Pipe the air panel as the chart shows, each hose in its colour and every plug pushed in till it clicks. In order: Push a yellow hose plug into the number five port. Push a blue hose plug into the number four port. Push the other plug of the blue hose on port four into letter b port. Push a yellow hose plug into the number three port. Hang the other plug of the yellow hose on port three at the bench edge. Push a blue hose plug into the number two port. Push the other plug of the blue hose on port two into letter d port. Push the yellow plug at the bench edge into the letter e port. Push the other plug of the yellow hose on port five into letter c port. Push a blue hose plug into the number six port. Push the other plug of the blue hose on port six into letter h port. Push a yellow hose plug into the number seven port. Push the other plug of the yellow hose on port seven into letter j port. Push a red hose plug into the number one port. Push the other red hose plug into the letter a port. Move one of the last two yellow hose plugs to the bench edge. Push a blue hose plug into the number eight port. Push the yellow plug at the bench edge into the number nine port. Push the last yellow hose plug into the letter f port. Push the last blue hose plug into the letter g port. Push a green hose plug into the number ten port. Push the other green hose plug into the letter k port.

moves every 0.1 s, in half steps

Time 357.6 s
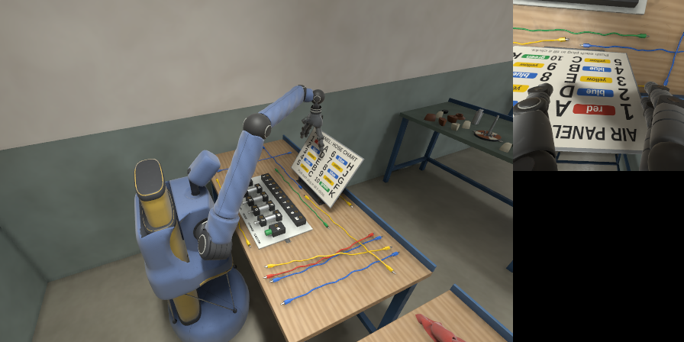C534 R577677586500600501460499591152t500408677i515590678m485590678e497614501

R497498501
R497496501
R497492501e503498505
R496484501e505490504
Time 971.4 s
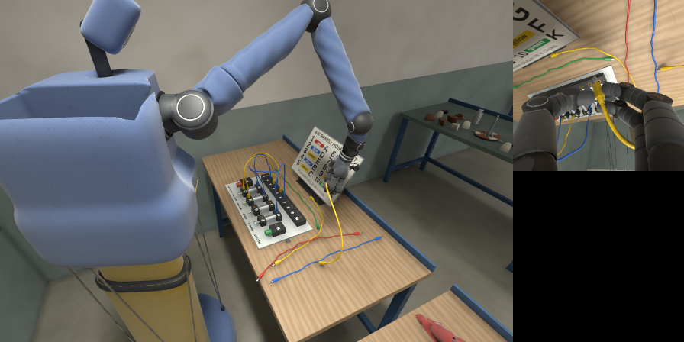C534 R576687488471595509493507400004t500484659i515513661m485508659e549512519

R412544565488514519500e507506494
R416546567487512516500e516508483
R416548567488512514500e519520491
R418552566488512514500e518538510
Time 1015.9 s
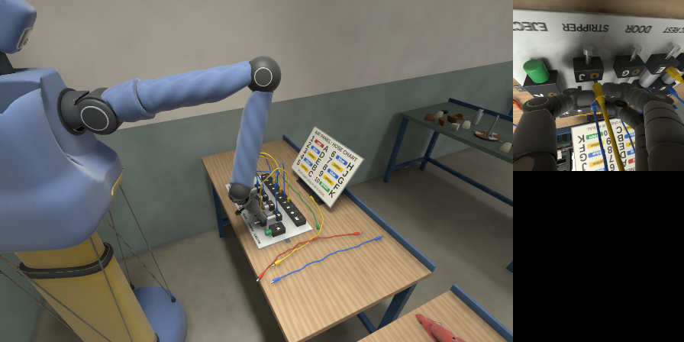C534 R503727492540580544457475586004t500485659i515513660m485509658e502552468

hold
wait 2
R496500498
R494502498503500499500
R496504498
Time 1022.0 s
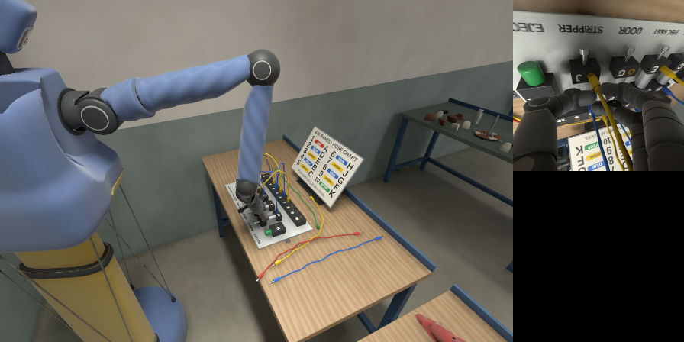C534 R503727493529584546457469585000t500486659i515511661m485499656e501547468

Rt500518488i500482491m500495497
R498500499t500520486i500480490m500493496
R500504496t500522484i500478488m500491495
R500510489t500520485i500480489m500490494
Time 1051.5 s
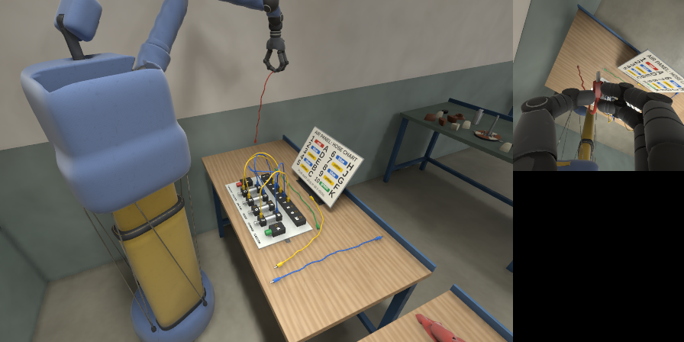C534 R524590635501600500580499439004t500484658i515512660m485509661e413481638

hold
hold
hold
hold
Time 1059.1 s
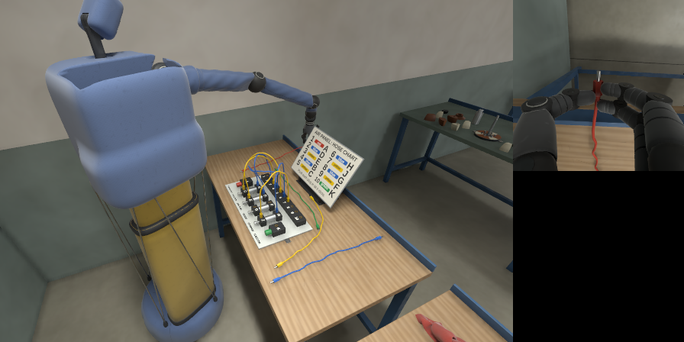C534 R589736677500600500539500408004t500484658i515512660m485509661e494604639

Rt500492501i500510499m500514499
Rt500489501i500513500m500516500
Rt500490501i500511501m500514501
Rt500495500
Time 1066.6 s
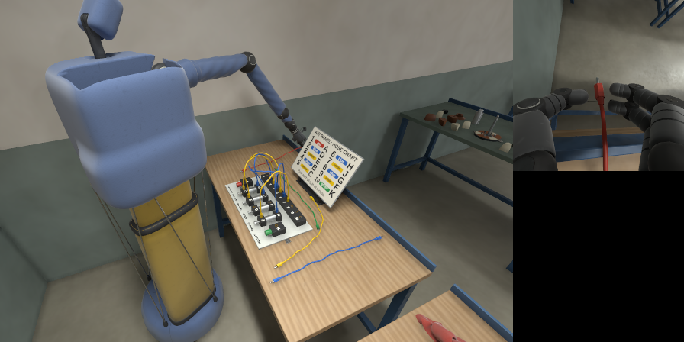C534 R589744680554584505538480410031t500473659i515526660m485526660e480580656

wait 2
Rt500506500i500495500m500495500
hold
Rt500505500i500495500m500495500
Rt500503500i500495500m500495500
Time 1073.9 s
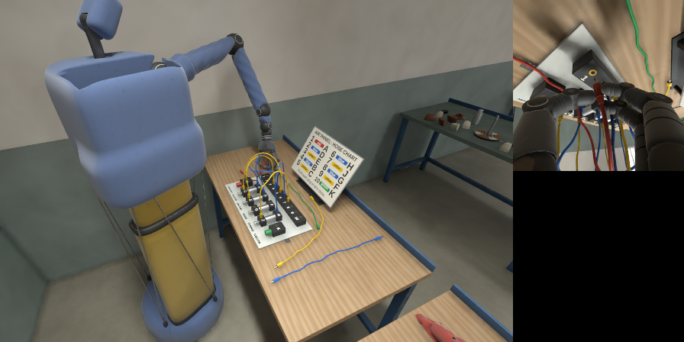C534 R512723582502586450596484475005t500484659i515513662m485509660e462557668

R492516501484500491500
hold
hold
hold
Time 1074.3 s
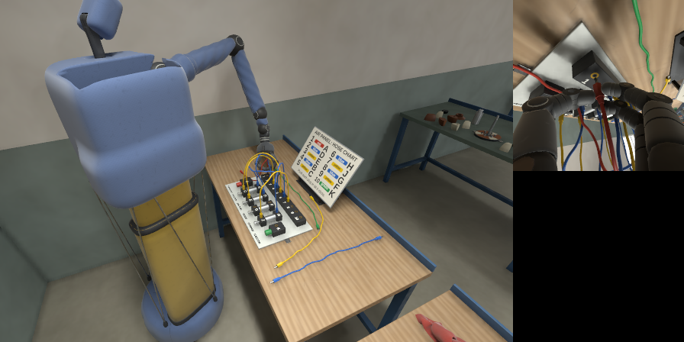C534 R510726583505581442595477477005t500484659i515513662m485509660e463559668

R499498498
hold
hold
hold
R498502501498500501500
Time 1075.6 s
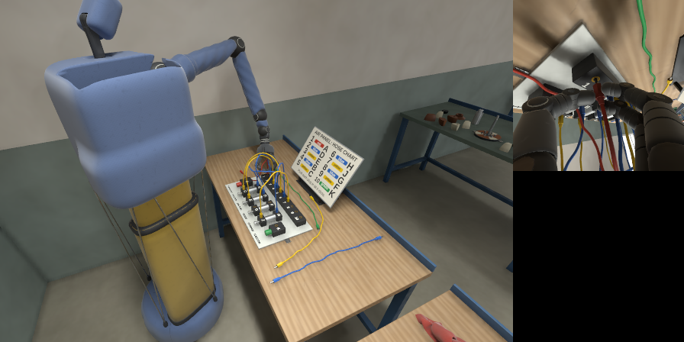C534 R510729583505581441595477477005t500484659i515513662m485509660e465561667

hold
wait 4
R499500496t500504498i500495498m500499499
R496500495t500508496i500492496m500496498
Rt500512493i500489494m500493496
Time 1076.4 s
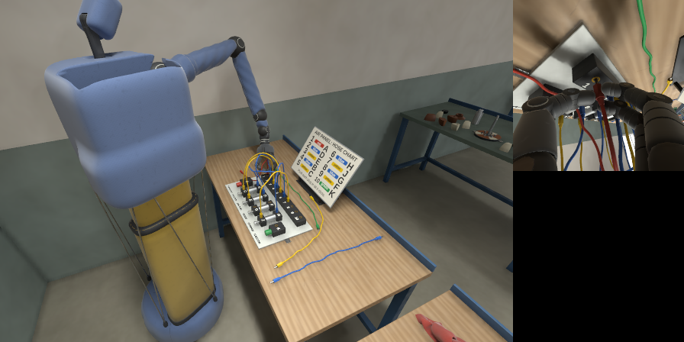C534 R510729583505581441595477477004t500484659i515513661m485509659e465561667

Rt500512493i500488494
R499504496
R500506496t500509495i500489495m500499500
R500508496
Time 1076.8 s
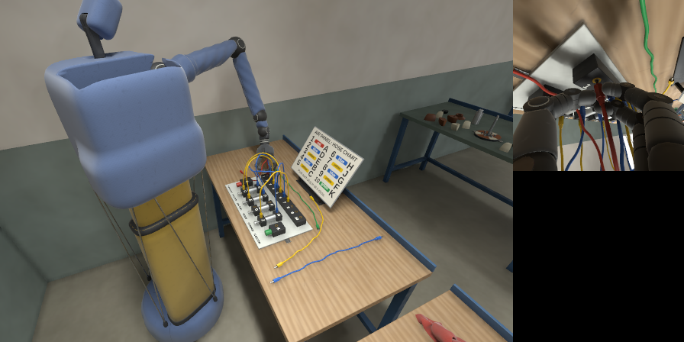C534 R510730582505581441595477477001t500486659i515514662m485504657e465562667

R499508498m500499500
R499506498t500510494i500487494m500498499
Rt500511493i500486493
Rt500512493m500497498
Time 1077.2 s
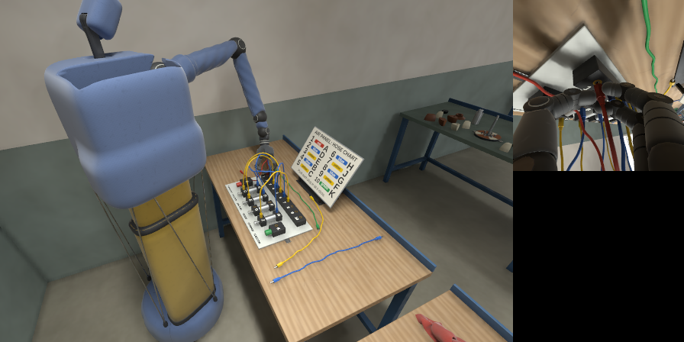C534 R510731582505581441595477477001t500486659i515514662m485504657e466562667

hold
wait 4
R499498498t500510494i500487494m500499500
R497498499t500504496i500494495m500506501
Rt500496499i500501497m500513503
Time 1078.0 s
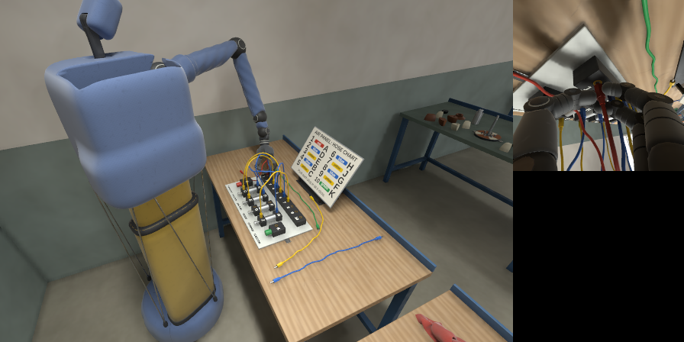C534 R510731582505581441595477477001t500486659i515515662m485504657e466562667

Rt500494500i500504498m500515503
R500490496504498494500t500493501i500504499m500513503
R501482493508496488500
R501478491511494485500t500499500i500501500m500502500
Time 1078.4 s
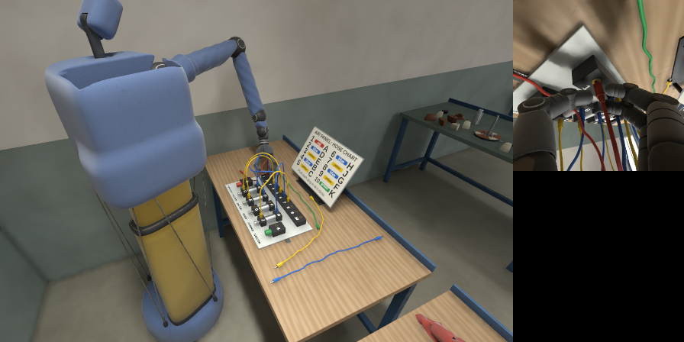C534 R510730582509582443594474478017t500480659i515519660m485519660e464561667

R501480491511494485500
R501486491507496491500m500499500
R500494496m500499500
hold
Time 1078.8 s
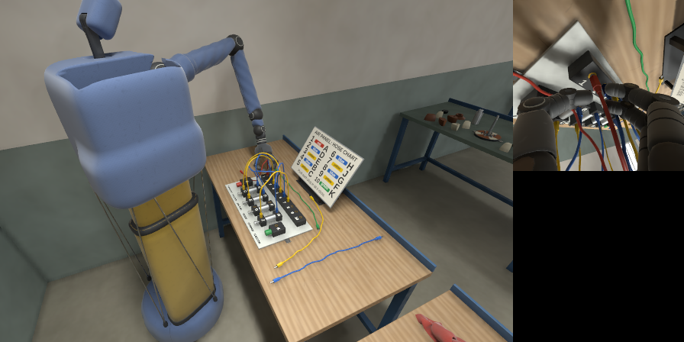C534 R511727581516584448593469479017t500480659i515519660m485519660e463559668

hold
hold
hold
Rt500505500i500495500m500495500
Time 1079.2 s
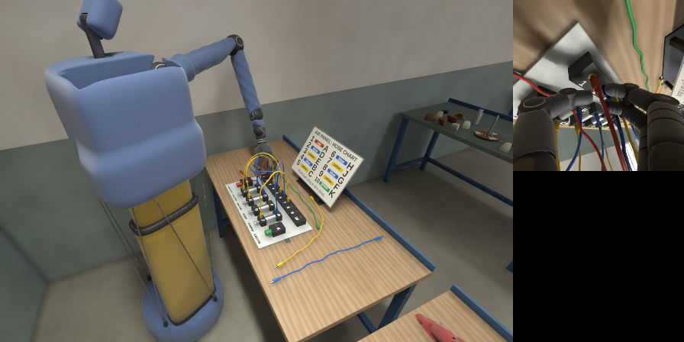C534 R511728581516584448593469479016t500480659i515519660m485519660e463559668

hold
Ri500495500m500495500
Rt500503500i500495500m500495500
Rt500499500i500495500m500495500
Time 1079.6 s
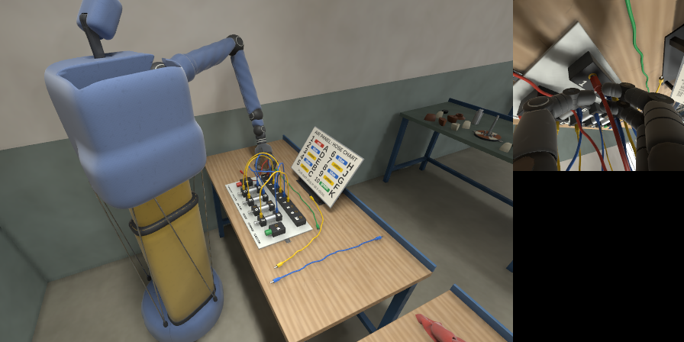C534 R511727581516584448593469479006t500485659i515513661m485512660e463559668

Ri500500499m500495500
Rm500495500
Ri500502500m500495500
Rm500495500
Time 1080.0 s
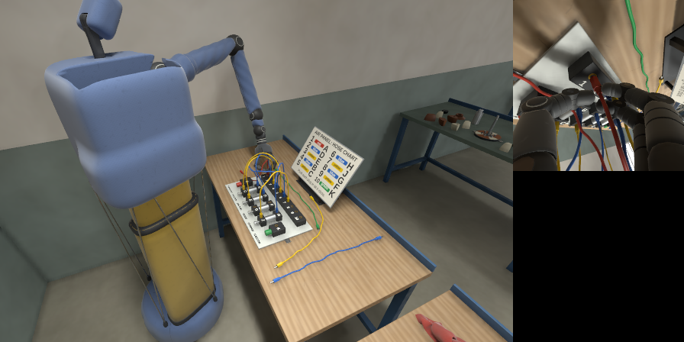C534 R511728581516584448593469479004t500483659i515514660m485506660e463559668

Rt500505498i500497499m500497498
Rt500513493i500489495m500492494
Rt500501500i500498500m500502500
Rt500508496i500493497m500495499
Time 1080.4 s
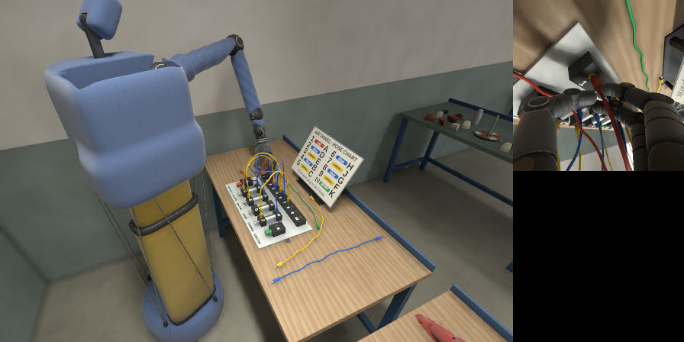C534 R511727581516584448593469479000t500486658i515514660m485502658e463559668

Rt500514491i500487493m500491496
Rt500515490i500486492m500489494
Rt500514491i500486493m500492496
R497500499t500511494i500489495m500496498
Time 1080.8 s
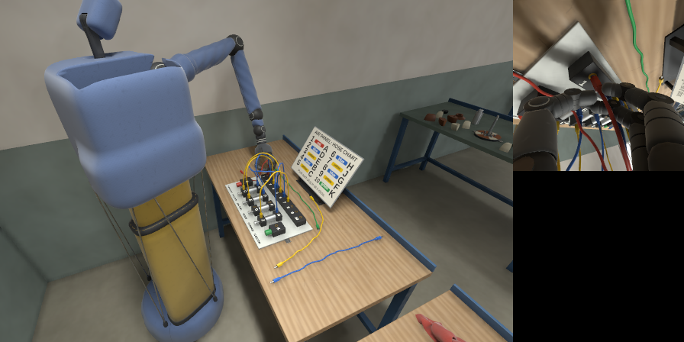C534 R511727581516584448593469479000t500486658i515514660m485498657e463559668

R493504499t500510494m500497498
R493512499t500511493m500496498
R495518498t500514491i500486493m500494496
R497522497t500515490i500484493m500493495
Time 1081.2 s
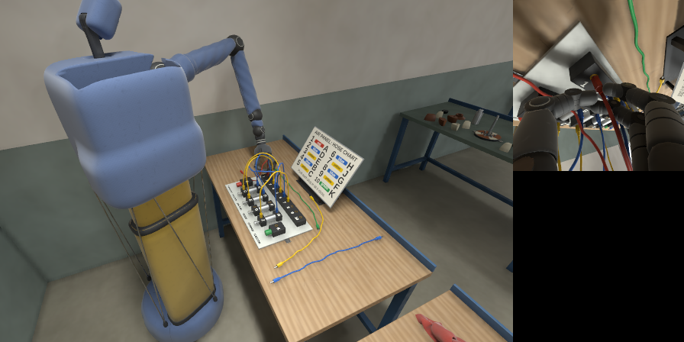C534 R510729581517584448593468479000t500488658i515516659m485498657e463559668

R497526497t500517489i500482492m500491494
R497526497t500518488i500480491m500490493
Rt500520486i500478490m500488492
Rm500489492
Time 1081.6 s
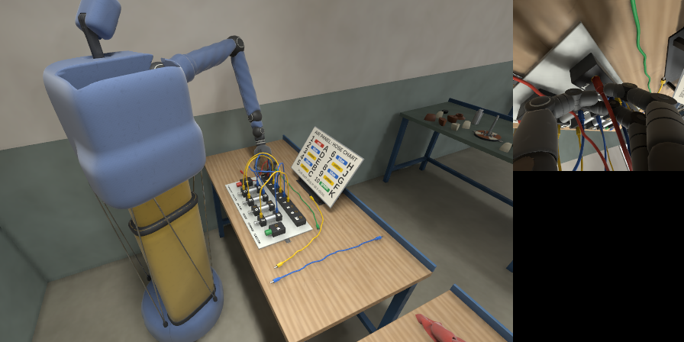C534 R510730581517584448592468479000t500488658i515517659m485497657e464560667

hold
hold
hold
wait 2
R499506498
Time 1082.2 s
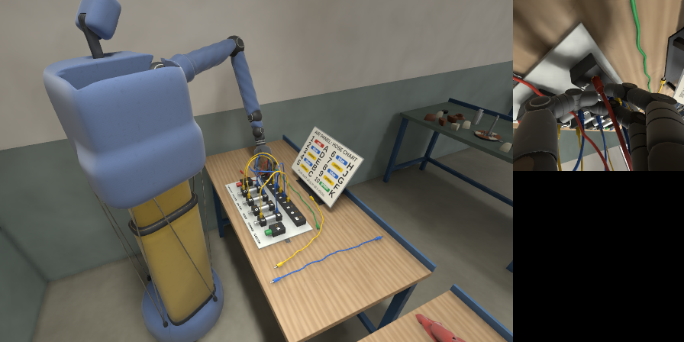C534 R510730581517584448592468479000t500488658i515516659m485497657e464560667

R497498499
R497494497
R499492496
R499494496
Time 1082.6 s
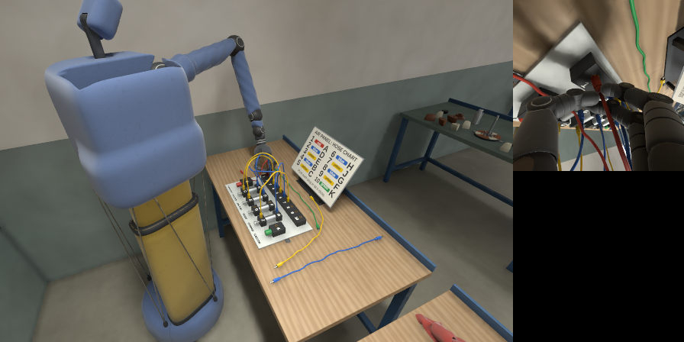C534 R510729581517584448593469479000t500490658i515512659m485497657e463559668

Ri500481490
R497504497t500516489i500483492m500491494
R499512496t500515489i500484492m500492494
R497512497t500517488i500482491m500490493
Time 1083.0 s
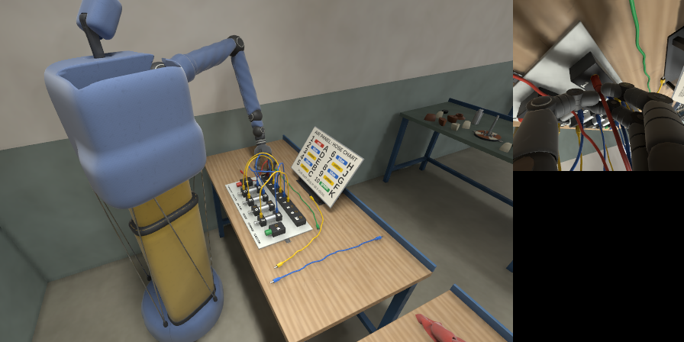C534 R510729581517584448593468479000t500490657i515513659m485497657e464560668

Rt500519486i500481490m500489492
hold
hold
hold
hold
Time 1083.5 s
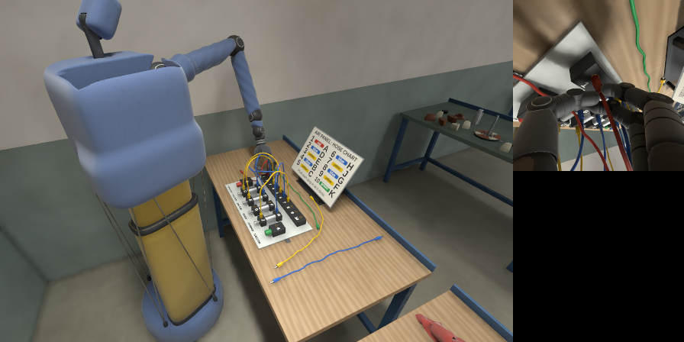C534 R510729581517584448593468479000t500490657i515513659m485497657e464560668

hold
Rt500516489i500483492m500492494
Rt500503496i500494496m500506499
Rt500489500i500507500m500519502
Rt500483502i500512501m500525503
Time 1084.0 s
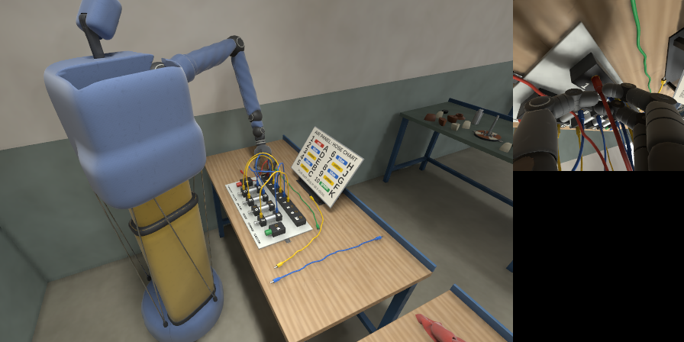C534 R510730581517584448593469479003t500487655i515516658m485508657e464560668

Rt500481504i500512503
Rt500489503m500512502
Rt500497500i500502501
Rt500501499
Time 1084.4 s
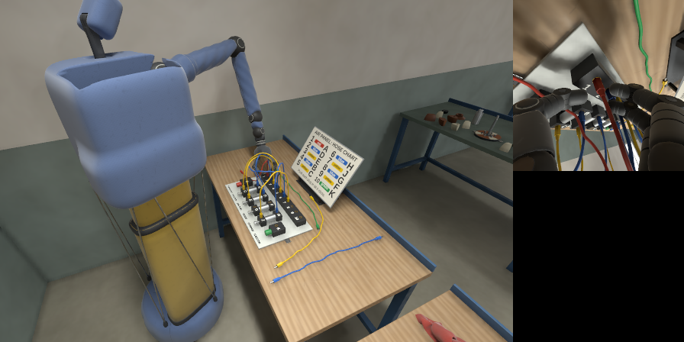C534 R509731581516584448593469479031t500472659i515526660m485524660e464561667

hold
Rt500501500
hold
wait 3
R501492504
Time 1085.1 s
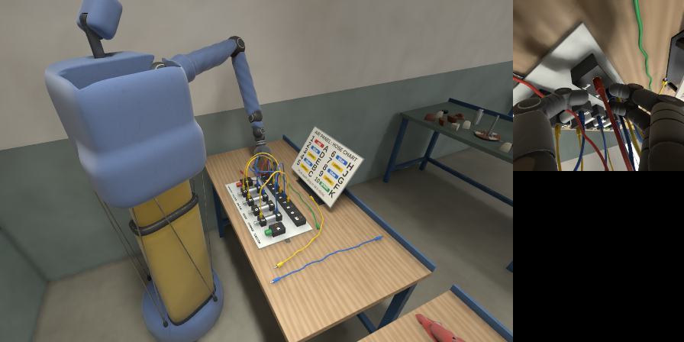C534 R509731581516584448593469479029t500473659i515525660m485525660e464561667

R505480513
R508462525
R511444532
R510424535503500501500
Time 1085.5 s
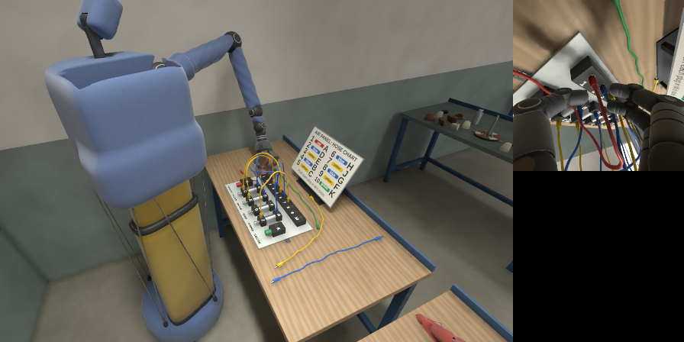C534 R511722587516584448593469479029t500473659i515525660m485525660e459555670

R511406532510500503500
R509394522517500506500
R507392512528500510500
R505394502536502514500
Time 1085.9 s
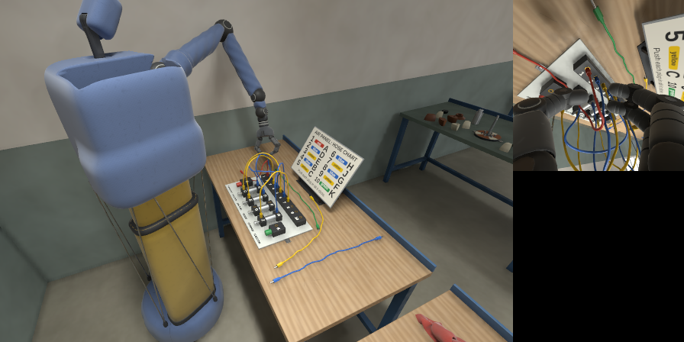C534 R513701592513591461594476475029t500473659i515525660m485525660e448540672

R505396496542502513500e501464487
R504398494543502515500
R503396492543500515500
R503402490537500513500
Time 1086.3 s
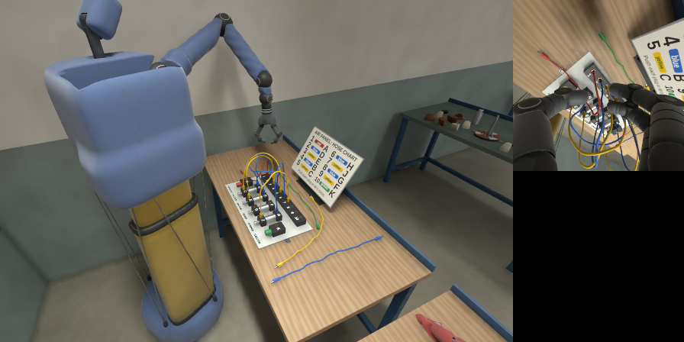C534 R513679592504599488595493471029t500473659i515525660m485525660e449532669

R502416488530500510500
R501434491518500508500
R497452493510500504500
R498468494
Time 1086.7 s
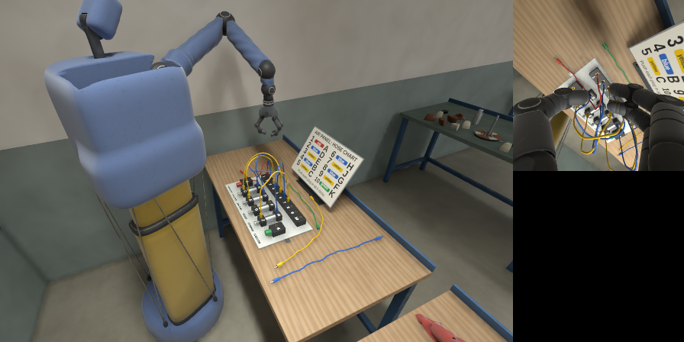C534 R513667591501600499595499470029t500473659i515525660m485525660e452530666

hold
R499496498501500502500
hold
hold
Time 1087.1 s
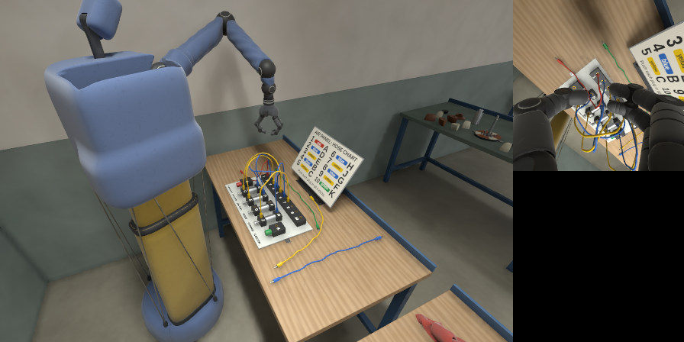C534 R513666591500600500595500470029t500473659i515525660m485525660e453530666

hold
hold
R498498494
hold
hold
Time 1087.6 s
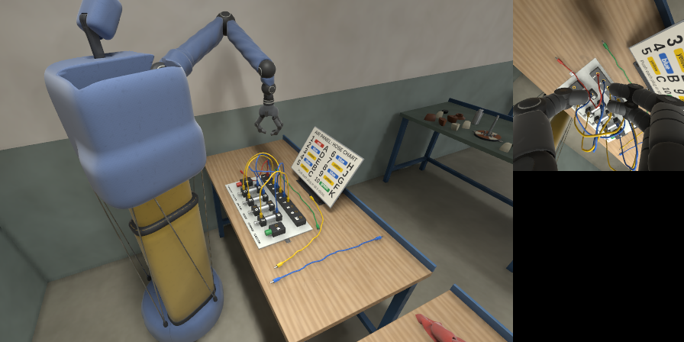C534 R513666591500600500595500470029t500473659i515525660m485525660e453530666

R499498498
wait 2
B502504497
B506511493
B511520488
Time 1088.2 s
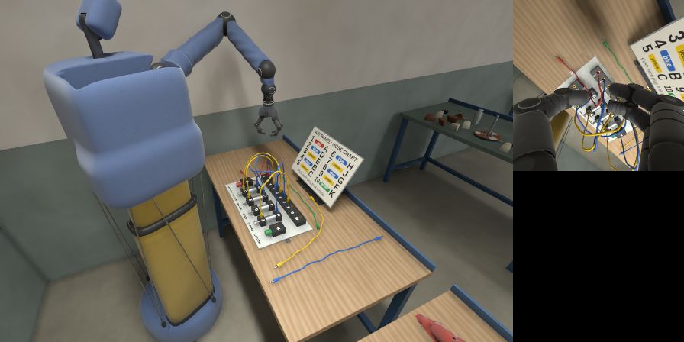C534 R512667588499600499595500469029t500473659i515525660m485525660e452530664

B516528483
B520536478
B524542474
B527548471
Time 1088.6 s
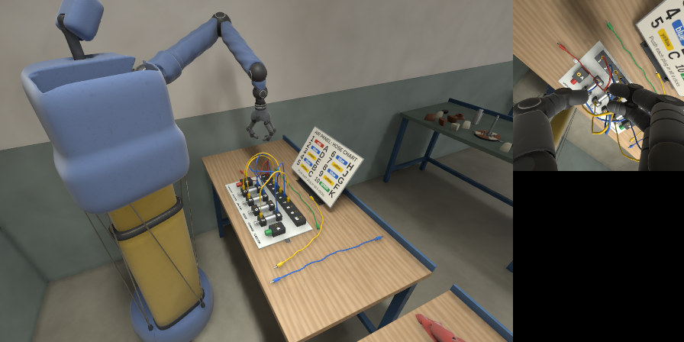C534 R502666574500600500593500464029t500473659i515525660m485525660e447530654

B531554467
B533558464
B535561462
B536563462
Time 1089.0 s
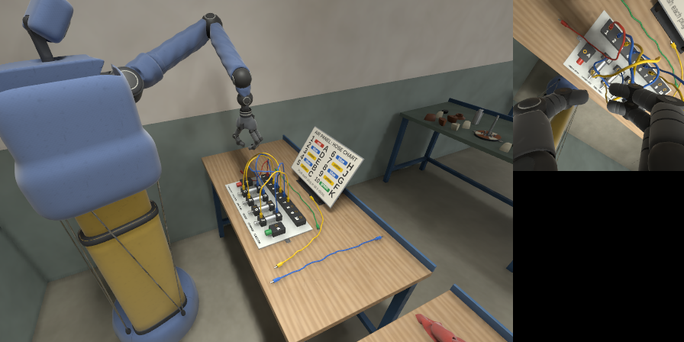C534 R481666549499600500588500453029t500473659i515525660m485525660e437530636

B537563461
B537563461
B536561462
B533558465
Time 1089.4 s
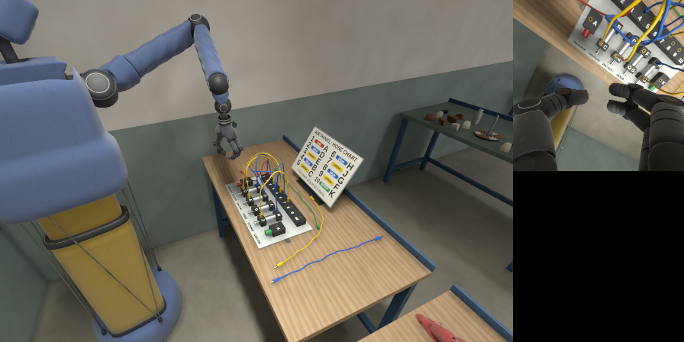C534 R457666527500600500583500444029t500473659i515525660m485525660e423530618

B531555467
B528550470
B525544473
B521537477
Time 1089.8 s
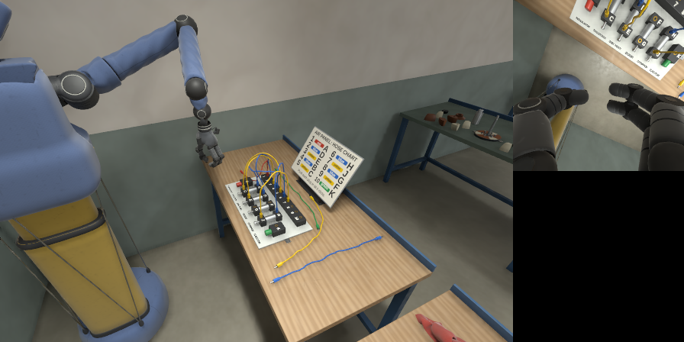C534 R438666512500600500578500437029t500473659i515525660m485525660e411530605

B517529482
B512521487
B507513492
hold
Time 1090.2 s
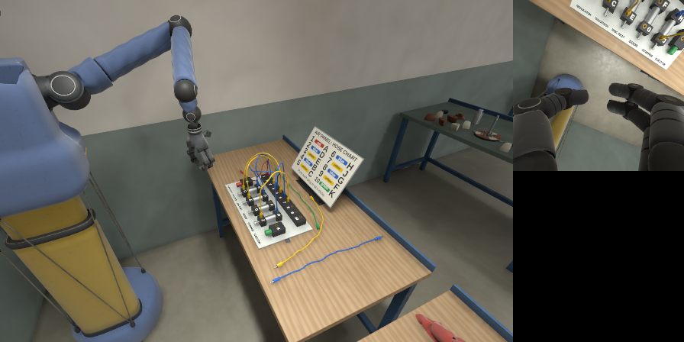C534 R430666507500600500576500435029t500473659i515525660m485525660e405530599

hold
hold
hold
hold
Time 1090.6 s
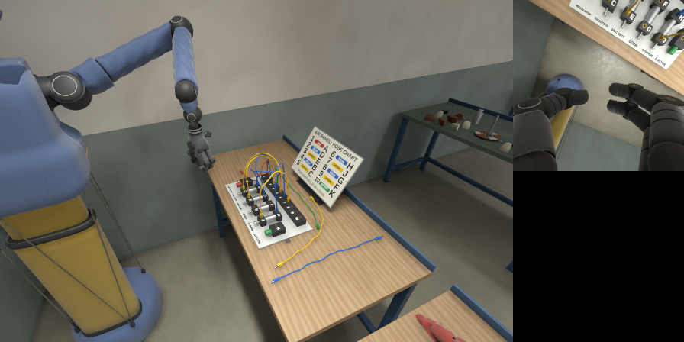C534 R431667507499600500576500435029t500473659i515525660m485525660e405530599

hold
hold
hold
hold
